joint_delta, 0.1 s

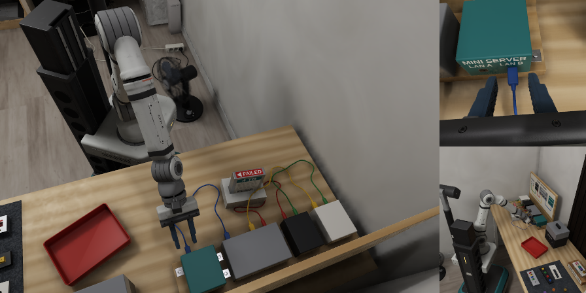R joints 48 10 128 -135 6 -41, 416 -415 70, 43 -59 -68, -81 -59 0, 39. Torso joints 274. Base. Camera 499 -635 940, -7 55 -84, 96 26 9

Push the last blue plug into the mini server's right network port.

R494450530683492320508
